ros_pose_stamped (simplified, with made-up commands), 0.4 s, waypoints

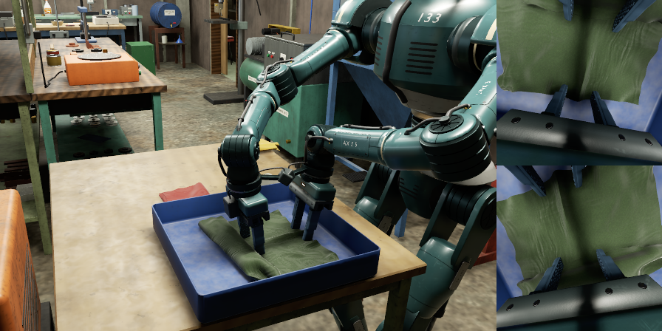R 504 30 19, -14 0 -99, 5 100 0, 63. L 382 33 19, 18 -1 -98, -7 -100 0, 44. Base. Camera 891 757 518, -43 -83 -37, -89 45 2
right_pose: {position: {x: 0.5042, y: 0.0295, z: 0.0190}, orientation: {x: -0.027, y: -0.997, z: 0.000, w: 0.071}}
right_gripper: {position: 0.0635}
left_pose: {position: {x: 0.3816, y: 0.0335, z: 0.0188}, orientation: {x: 0.995, y: -0.037, z: 0.092, w: 0.004}}
left_gripper: {position: 0.0443}
base: {forward: 0.0000, left: 0.0000, turn_left: 0.000}

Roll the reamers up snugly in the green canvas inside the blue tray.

right_pose: {position: {x: 0.5014, y: 0.0290, z: 0.0255}, orientation: {x: -0.027, y: -0.997, z: 0.001, w: 0.066}}
right_gripper: {position: 0.0446}
left_pose: {position: {x: 0.3818, y: 0.0339, z: 0.0267}, orientation: {x: 0.995, y: -0.037, z: 0.091, w: 0.004}}
